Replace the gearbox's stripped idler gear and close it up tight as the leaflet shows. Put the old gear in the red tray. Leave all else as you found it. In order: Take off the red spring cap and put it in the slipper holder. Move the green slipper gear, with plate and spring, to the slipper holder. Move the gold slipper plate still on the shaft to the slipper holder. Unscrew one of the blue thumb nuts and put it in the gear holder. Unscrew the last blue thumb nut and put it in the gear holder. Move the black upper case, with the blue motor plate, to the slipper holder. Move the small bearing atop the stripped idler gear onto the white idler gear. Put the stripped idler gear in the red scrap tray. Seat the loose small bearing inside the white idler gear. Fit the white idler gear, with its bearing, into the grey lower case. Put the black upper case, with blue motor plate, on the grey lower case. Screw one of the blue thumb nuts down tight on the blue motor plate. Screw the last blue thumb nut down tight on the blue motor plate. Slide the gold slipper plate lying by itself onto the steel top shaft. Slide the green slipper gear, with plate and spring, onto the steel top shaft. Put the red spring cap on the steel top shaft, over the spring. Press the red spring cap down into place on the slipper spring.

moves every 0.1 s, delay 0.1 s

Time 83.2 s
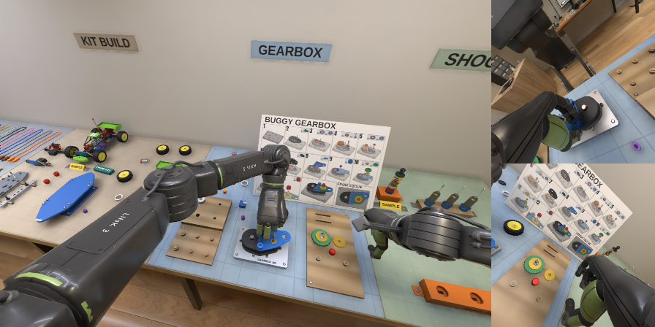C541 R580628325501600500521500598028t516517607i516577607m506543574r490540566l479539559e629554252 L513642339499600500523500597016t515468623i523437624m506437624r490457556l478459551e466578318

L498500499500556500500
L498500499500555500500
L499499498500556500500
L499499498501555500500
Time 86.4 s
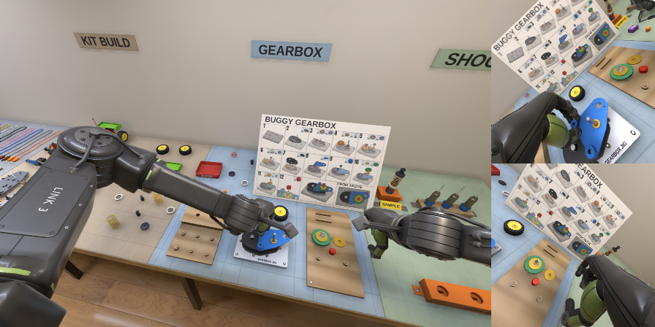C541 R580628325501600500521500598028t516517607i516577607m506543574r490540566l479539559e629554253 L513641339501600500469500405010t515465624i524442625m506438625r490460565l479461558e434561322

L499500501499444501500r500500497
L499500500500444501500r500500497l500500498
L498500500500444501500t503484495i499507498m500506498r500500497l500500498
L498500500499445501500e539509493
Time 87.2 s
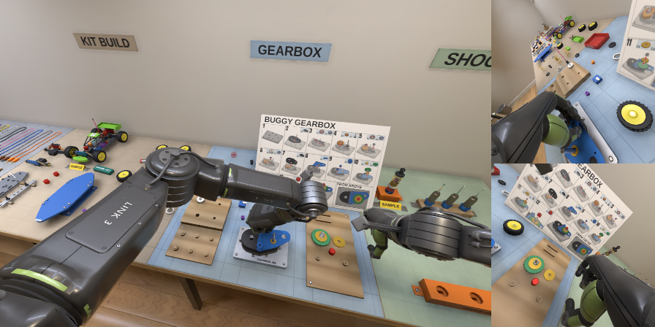C541 R580628325501600500521500598028t516517607i516577607m506543574r490540566l479539559e628554253 L513641340500600500599500486008t516464624i524442625m506439624r490459558l479460552e469570319

L499501499499445499500t501489496i498507498l500499499
L499501498500445499500i498506498r500499499l500499499
L500501498500445499500t501491497m500504499r499499499
L500501498499446499500i499506498r499499499
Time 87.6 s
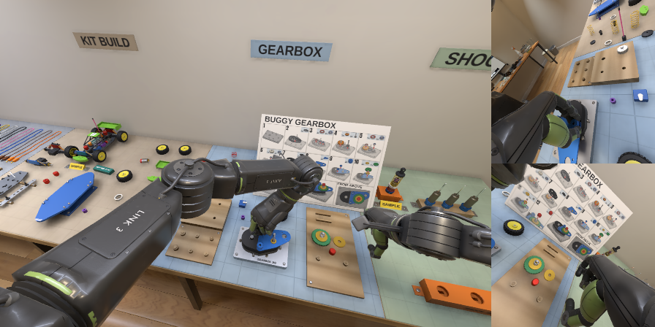C541 R580628325501600500521500598028t516517607i516577607m506543574r490540566l479539559e629554252 L513641340499600501578500563009t516464624i524442625m506439624r490458557l478458551e473575317

L500500498499446499500t501489497r500499499
L501500498500446499500i499507497e470506506
L501500498500456499500
L501499498500468498500t499490497i498506498m500502499
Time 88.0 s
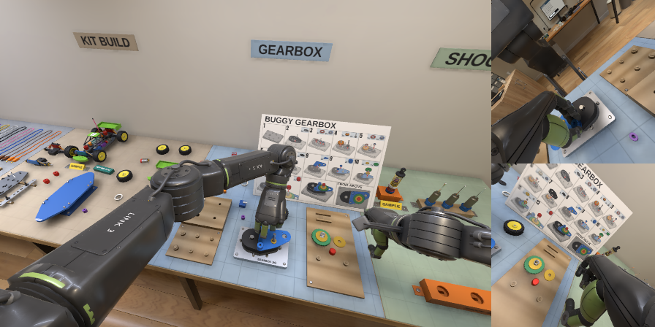C541 R580628325501600500521500598028t516517607i516577607m506543574r490540566l479539559e629554252 L513641339498600500519501598009t517465624i524442625m506440625r490457556l478458551e466577318

L501499498501482498500t499491497i498505499m500501499
Lt499492497i499504499
Lm501500500
hold
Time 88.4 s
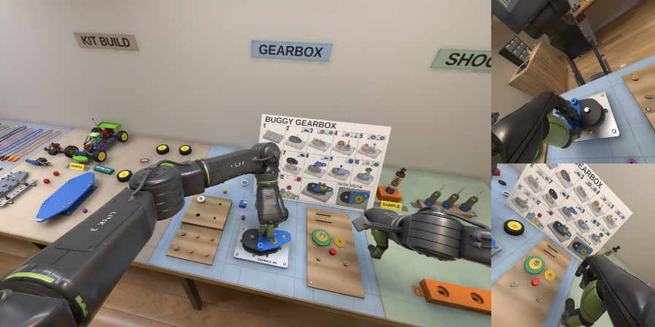C541 R580628325501600500521500598028t516517607i516577607m506543574r490540566l479539559e629554252 L513641339499600500488500599010t516465624i524442625m506440624r490457556l478458551e458579319

L499499499500500500500t500488496i498505498m500501499
hold
Lm500502499
hold
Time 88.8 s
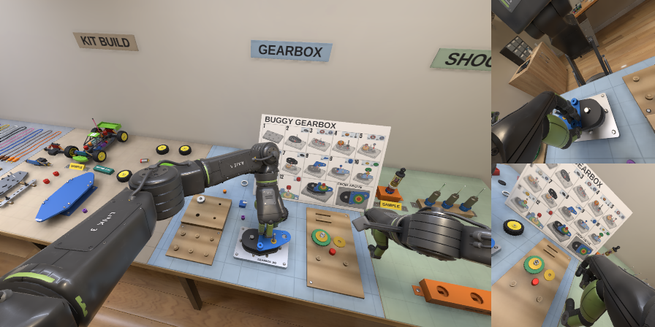C541 R580628325501600500521500598028t516517607i516577607m506543574r490540566l479539559e629554252 L512641339498600499487501599010t516465624i523442625m506439624r490457556l478458551e457579319

Lt500491497i499505499
L502499498501502499500t500496499i500502500m500501500
L503500498501503498500t500501500i500499500m500499500
L503500498501512498500t500502500i500497500m500497500
L502501499502523499500t499504500i500495500m500494500
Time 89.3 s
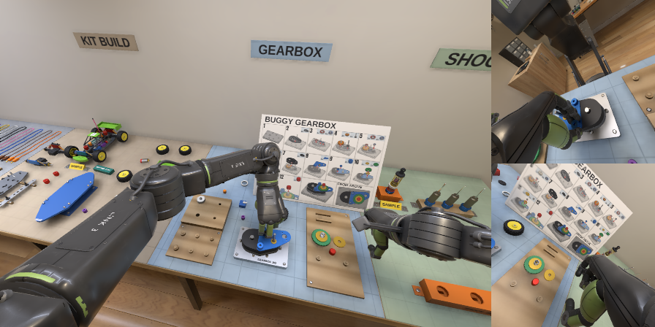C541 R580628325501600500521500598028t516517607i516577607m506543574r490540566l479539559e629554252 L513641339499600499491501600012t516467624i524441625m506439624r490457556l478458551e458579319

L501500500502537499500m500498500
L500500500502548500500i500497500
L499501500501555500500
L497501501501556500500
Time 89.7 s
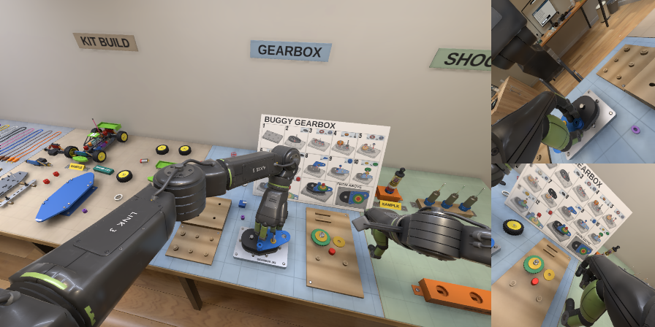C541 R580628325501600500521500598028t516517607i516577607m506543574r490540566l479539559e628554253 L514641339500600500555500583019t515471624i523436625m506436624r490457556l478458551e472575317

L497501501501557500500i500499500
L497501501501557500500
L498499499501556500500e490493505
L499499498501556500500t498499499i500501500e487486507
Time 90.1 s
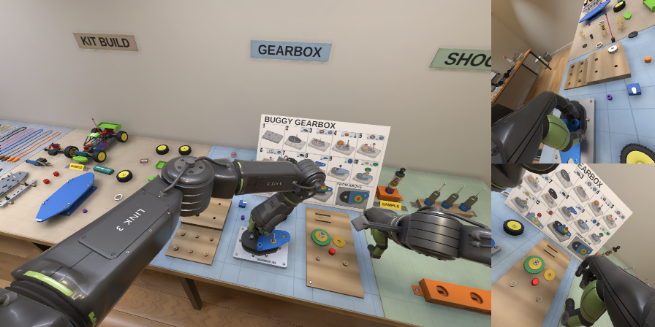C541 R580628325501600500521500598028t516517607i516577607m506543574r490540566l479539559e628554252 L513641340500600500597500526021t519472625i523436625m506437624r490457556l478458551e473572318

L499499496501556500500t495498499
L499499495500556500500t491498499
L498499494499556500500t488499500
L498499497500557499500t493501500i500499500r500500501
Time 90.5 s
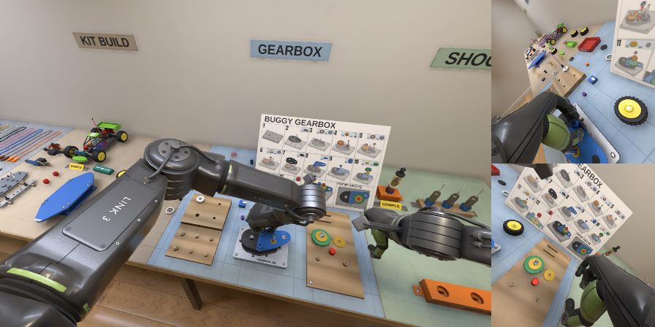C541 R580628325501600500521500598028t516517607i516577607m506543574r490540566l479539559e628554252 L513641339500600500585500447018t516470624i523437625m506436624r490457556l478458551e466565321

L498499499500556499500t497501500
L498499499500555500500t501501500i500498500l500500501e462489504
L499499499501555500500t503501500i500499500
L499498498501555499500t503501501i500499500m500499501r500500503l500501501
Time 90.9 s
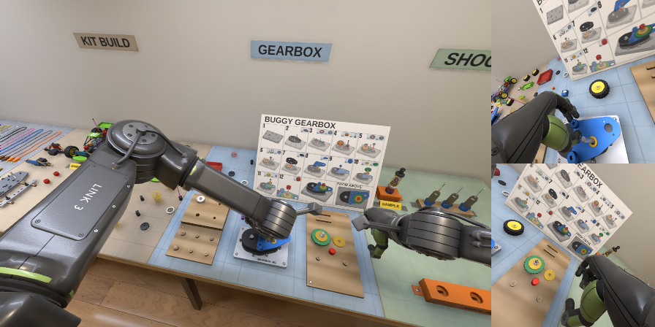C541 R580628325501600500521500598028t516517607i516577607m506543574r490540566l479539559e629554253 L513642340500600500508500400020t514471624i523435625m506436624r490457557l478458551e447556324

L498498498501555499500l500501501
L499498499500554499500t500501500m500499500r500500503l500500501e459491495
L499498500500546499500m500499500l500500501e463502494
L499497502501534498500r500501502l500500502e474505495
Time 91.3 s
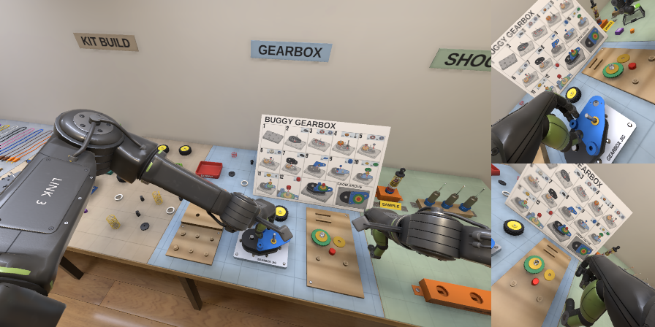C541 R580628325501600500521500598028t516517607i516577607m506543574r490540566l479539559e629554253 L513642339499600499442499419022t515472624i523434625m506435625r490458560l478459552e435552323

L499498502501519498500l500500503
L499498501501507499500r500500502l501501504e496501499
L499500499500501500500i500499500m500499500r500500502
hold
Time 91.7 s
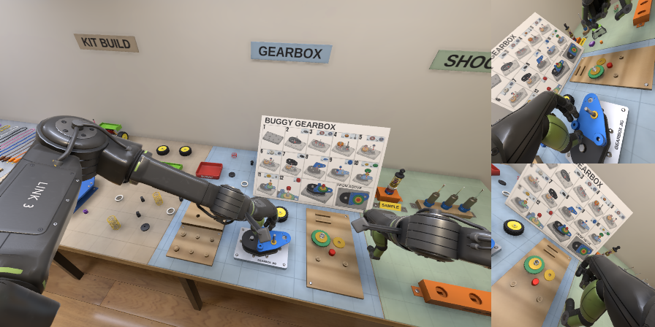C541 R580629325501600500521500598028t516517607i516577607m506543574r490540566l479539559e629554253 L513643340500600500423500436023t515472624i523434625m506434625r490458562l478460557e428554321

Lt500498500i500503500m500503500r500502504l501501503
Lt500497500i500504500m500504500
L498499499500499500500i500505500m500504500
L498499499500498500500t500497500i500505500m500504500
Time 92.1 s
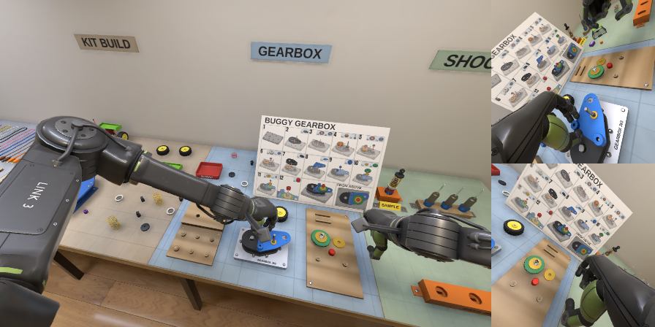C541 R580629325501600500521500598028t516517607i516577607m506543574r490540566l479539559e629554253 L513642340500600500424500435017t515470624i524438625m506438625r490460566l479461560e427554321

L499500499500498500500i500503500
L499500499500490500500t500497501m500499500
L499499498499479500500t499500500m500501500
L499500498499465500500t500496499i500503499m500504499r500499498l500500499
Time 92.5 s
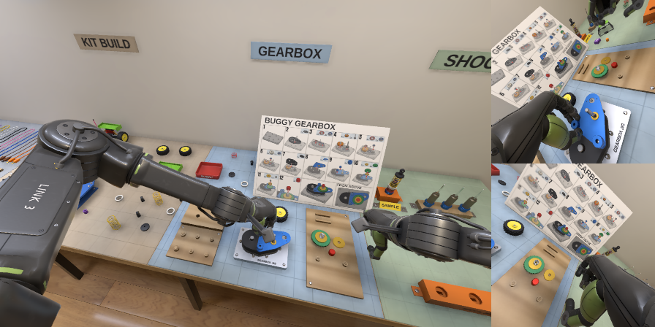C541 R580629325501600500521500598028t516517607i516577607m506543574r490540566l479539559e629554253 L513643340500600500432500427013t515467624i524440625m507438625r490460566l479461560e427556321

L500500499499452501500t501492497i499505498m499506498r500500497l500500497e528519505
L500500499500446501500t501491497i499505498m499506497
L499500500500445501500t501490497i499505498m500507497r500500497l501500497
L499500500500445501500t501489496i499506498m500507497r500500497
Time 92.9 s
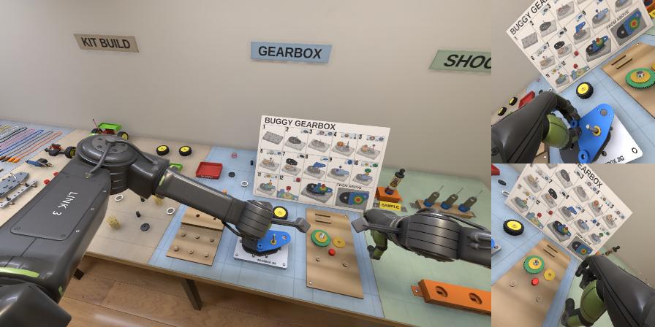C541 R580629325501600500521500598028t516517607i516577607m506543574r490540566l479539559e629554253 L513642339501600500495500400010t515465623i524442625m506439625r491460563l479461557e437564323

L499500500499445501500t501488496i499506498m500507497l501499498
L499500500499445500500r499500497l500500498
L498500499499444500500l500500498e539513493
L498501499499445501500r500499497l500500498e540494495
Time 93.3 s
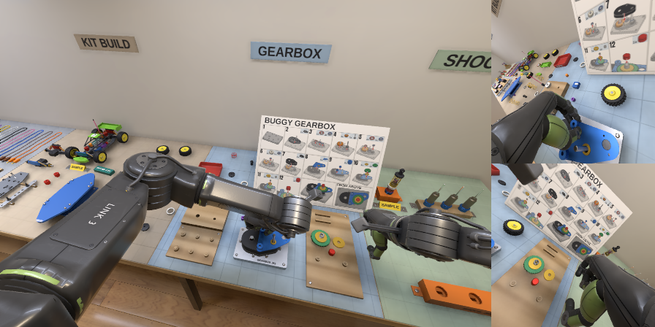C541 R580629325501600500521500598028t516517607i516577607m506543574r490540566l479539559e628554253 L513642340501600500577499436009t515465623i524443624m506440625r490460560l479461554e458574321

L499501499499445501500e539485495
L499500499500445500500e532494494
L500500499500445500500r499499498l500499499
L500500499499445499500
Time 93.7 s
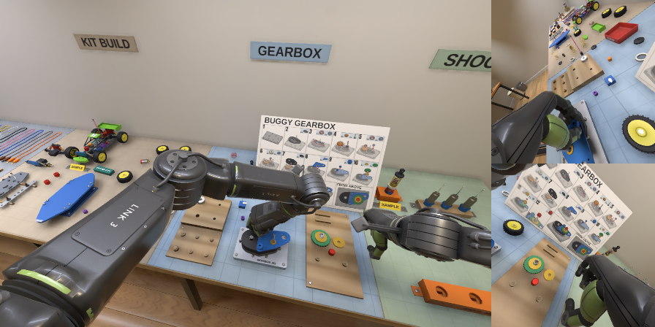C541 R580629325501600500521500598028t516517607i516577607m506543574r490540566l479539559e628554253 L513642340500600501600500502009t515465623i524442624m506440625r491459558l479460553e469570319

L500500499499445499500
L500500499500445499500i498507498r500498499l500499499
L500500498500445499500
L500500498500445499500
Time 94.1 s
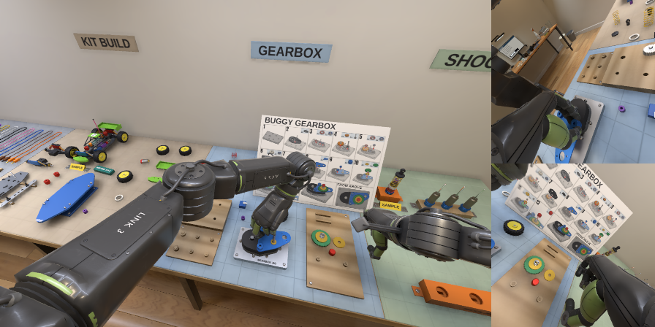C541 R580629325501600500521500598028t516517607i516577607m506543574r490540566l479539559e629554252 L513642339499600500567501574009t516465623i524442625m506440624r490458556l478459551e474575317

L501500498500445499500
L501499499500454498500
L501499499500466498500t498487496m500504499
L501499499500480499500
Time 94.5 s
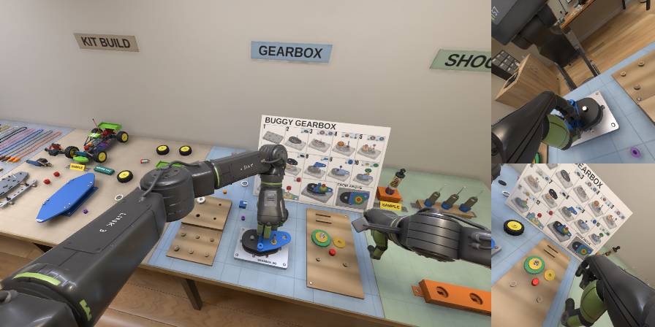C541 R580629325501600500521500598028t516517607i516577607m506543574r490540566l479539559e629554252 L513642339499600499501501600009t517466623i524442625m506441624r490457556l478458551e463579319

L502499499501492499500
hold
hold
L499499499500500500500
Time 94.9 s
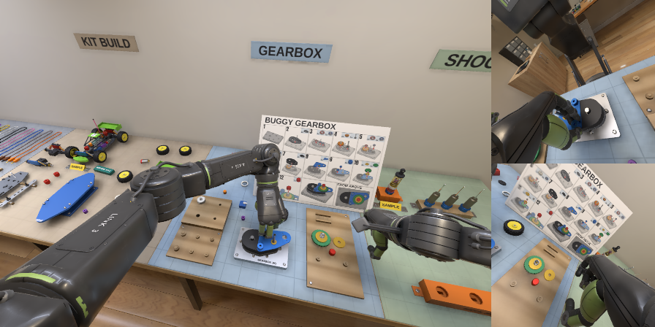C541 R580629325501600500521500598028t516517607i516577607m506543574r490540566l479539559e629554252 L513642339498600499488501599009t516466624i523443625m506441625r490457556l478458551e458580319

hold
L500499499
hold
L499499499500500500500
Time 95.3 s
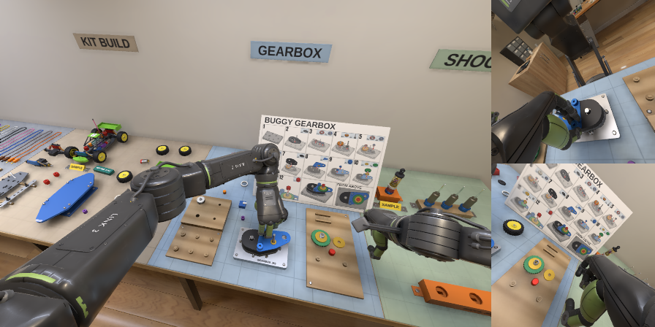C541 R580629325501600500521500598028t516517607i516577607m506543574r490540566l479539559e629554252 L512642339498600498488502599009t515466624i523443625m506441625r490457556l478458551e458580319

hold
L499499499
hold
Lt499486495i499504498
L500499499502501499500t499492497i500502499m500502499
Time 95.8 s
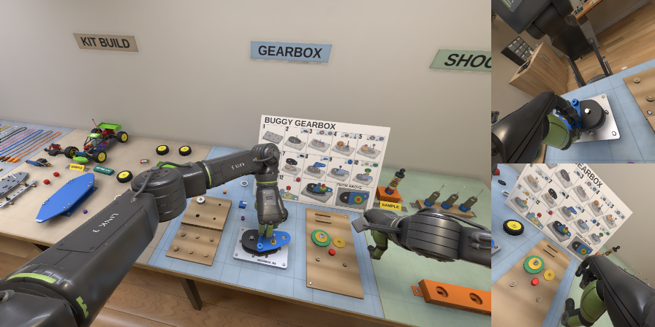C541 R580629325501600500521500598028t516517607i516577607m506543574r490540566l479539559e629554252 L512642339497600497487502599009t515466624i523443625m506441625r490457556l478458551e458580319

L501500499502503498500t500499500i500501500m500501500
L502500499502508497500t500502500i500498500m500498500
L502500500502518498500t500504500i500496500m500496500
L501500501502531499500t500505500i500493500m500493500r500501502l500501501
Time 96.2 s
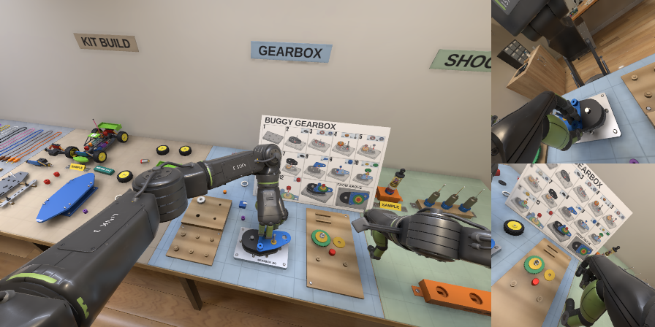C541 R580629325501600500521500598028t516517607i516577607m506543574r490540566l479539559e629554252 L513642339499600499495501600013t515469624i524441625m506440625r490457556l478458551e459580319

L500500501502545499500i500492500r500502504l500501503
L499500500502553499500t500502500r500501503
L498500500502555500500i500495501r500501506l501501505
L498500500501555501500
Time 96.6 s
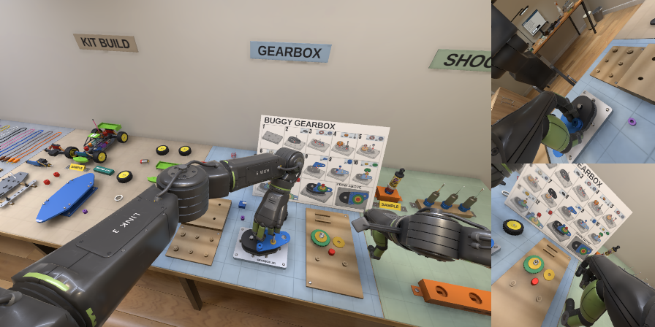C541 R580629325500600500521500598028t516517607i516577607m506543574r490540566l479539559e628554253 L513642339500600500558500582023t515473624i523434624m506435625r490459559l478460554e470577317

L497500500501556501500i500498501m500499501r500500504l500500503
L498499499501556500500i500502500m500498501r500500502l500500502
L498499499501555500500i500501500m500498501r500501502l501501502
L499499499500555500500t500493499i500504499m500502500r500501501l501501501
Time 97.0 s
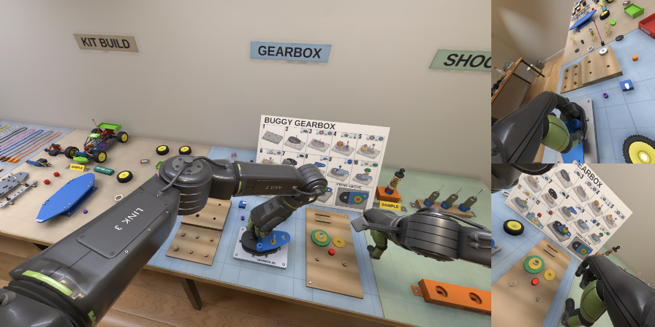C541 R580629325501600500521500598028t516517607i516577607m506543574r490540566l479539559e628554253 L513642340500600501599500513024t515473624i523432625m506435625r490459564l478460558e472572318

L498499498500555500500t501487497i499506498m500506498r500500497l501500498
L498499498500555500500t500501500i500501500m500499500r500500501l500500501
L498499498501555500500t499506502
L498499498501555500500t499508502i501497501r500500502
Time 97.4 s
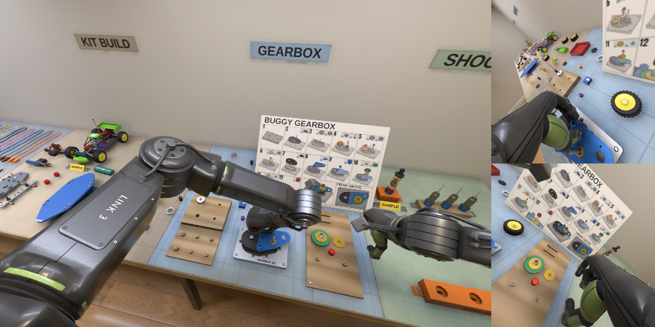C541 R580629325501600500521500598028t516517607i516577607m506543574r490540566l479539559e628554253 L513642340500600500577500436017t516468623i523436625m506436624r490460565l479461559e464564322

L498499497500555500500e466483505
L499499497500555500500e457492503
L499499498500555499500
L498499499500554499500t499501500
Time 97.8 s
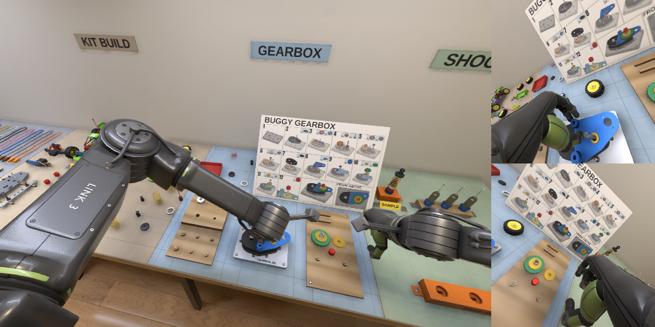C541 R580629325501600500521500598028t516517607i516577607m506543574r490540566l479539559e629554253 L513642339500600500495500400025t515474625i524434625m506434625r490460566l479461560e444556324

L498498500501554499500t499500500
L499498500501550499500e461498494
L499498500501540499500t500499500e467506494
L499498502501525498500e482506496
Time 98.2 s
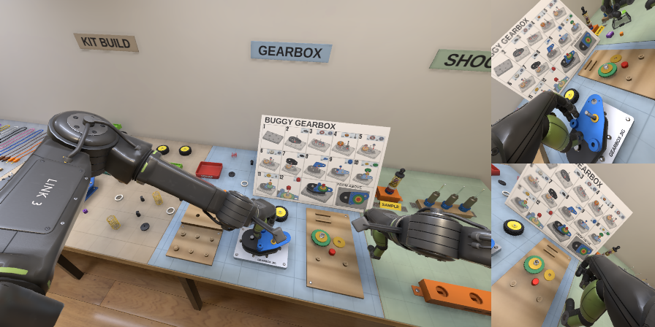C541 R580629325501600500521500598028t516517607i516577607m506543574r490540566l479539559e629554253 L512642339499600500435499424025t515474625i524434625m506434625r490460566l479461560e432552322

L500498502500511499500
hold
hold
hold
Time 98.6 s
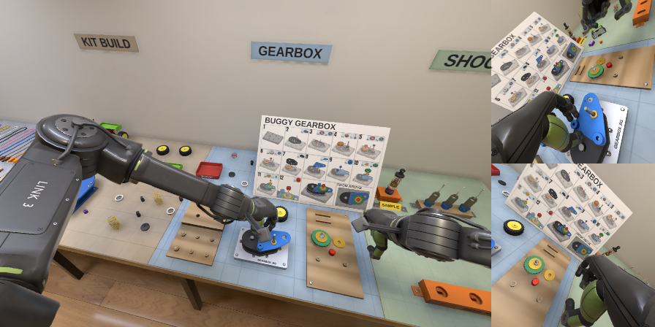C541 R580629325501600500521500598028t516517607i516577607m506543574r490540566l479539559e629554253 L513642339500600500424500435024t515473625i524434625m506434625r490460566l479461560e428553321

Lt500494500i500505500m500504500
L499499500500499500500
Lt500494500i500505500m500505500
L500499499500497500500t500498499i500501500m500501500
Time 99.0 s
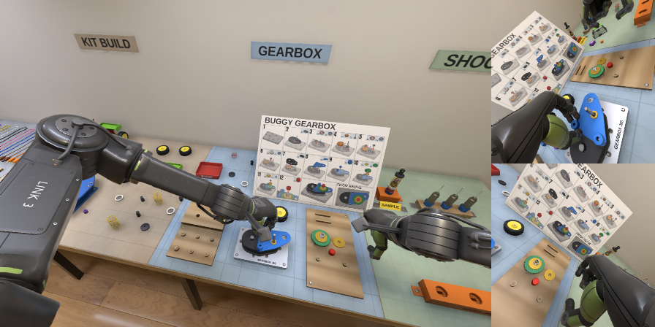C541 R580629325501600500521500598028t516517607i516577607m506543574r490540566l479539559e629554253 L513642340500600500424500435015t515468625i524438625m506437625r490460566l479461560e428554321

L499499499500487500500t501493498i499503499m500502499r500500499l500500499
L499499499500476500500t501487496i499505498m500505498r500500497l501500497
L500500499500462500500t502483495i499507498m500507497
L500500499500451500500t502485495r500500497l501499497
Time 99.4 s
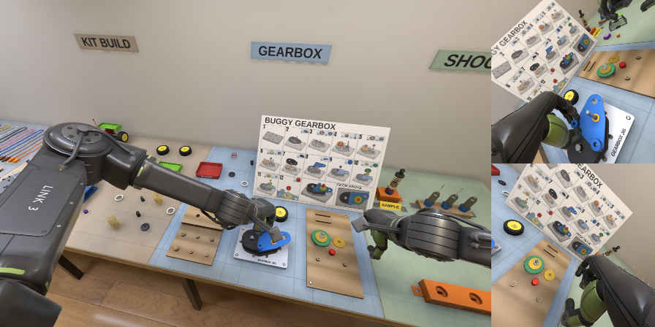C541 R580629325501600500521500598028t516517607i516577607m506543574r490540566l479539559e629554253 L513642340500600500443500418010t515465624i524441625m506439625r490460564l479461558e429557321

L500499500499446500500t502485495i499507498m499507498r500500497l501500497
L500500500499445500500r500500497l500500498
L500500500500444501500r500500497l500500498
L500500500500444501500r500500497l500500498
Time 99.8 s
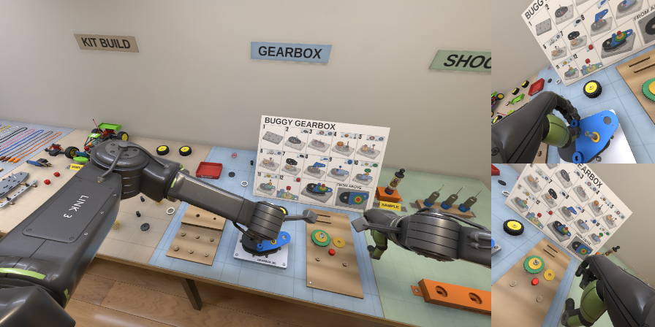C541 R580629325501600500521500598028t516517607i516577607m506543574r490540566l479539559e629554253 L513642340501600500529500404008t514464624i524442625m506440625r490460560l479461554e447569323

L499500500499444501500
L499501500499444501500t503487496i499505499m500505498r500499498l500499498e540507494
L499501500499444501500t503488496i499504499e541491495
L499501500499444500500t502489496m500504498e538485495
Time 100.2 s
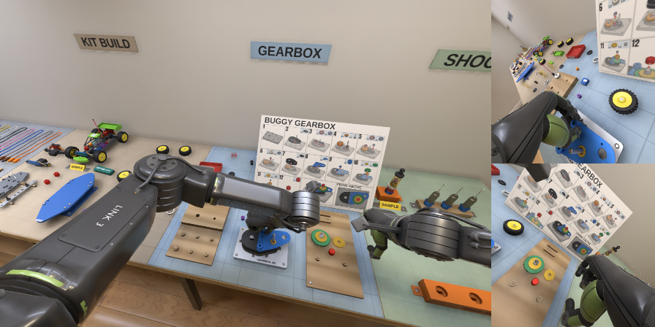C541 R580629325501600500521500598028t516517607i516577607m506543574r490540566l479539559e628554253 L513642340500600500585500447008t515464624i524442625m506440625r491460558l479460552e459573321

L499500500499444499500t502490496r499499499l500499499
L499500500499444499500t502491497m500503498
L499501499499445500500t502489497i498506498m500506498r499499499l500499499
L499501499499445500500t502486495i498507497r500498499
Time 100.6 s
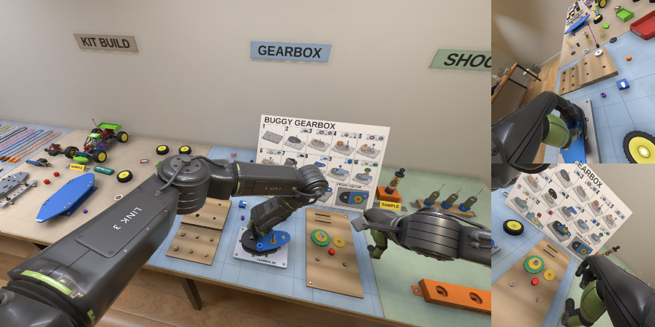C541 R580629325501600500521500598028t516517607i516577607m506543574r490540566l479539559e628554253 L513641340500600500596500526009t515464623i524441625m506440624r490459557l478459551e471572318

L500501499500445499500m500506498
L500500498500445499500
L500500498499445499500
L500500498499446498500
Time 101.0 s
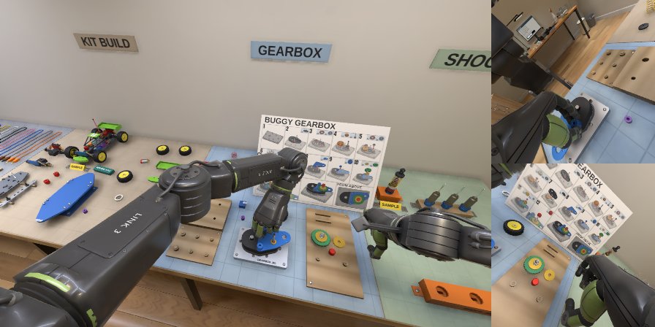C541 R580629325501600500521500598028t516517607i516577607m506543574r490540566l479539559e629554252 L513641340499600500547500588008t516464624i524441625m506441624r490457556l478458551e472576317

L500499498500455498500
L501499498500468499500
L501499498500483499500
hold
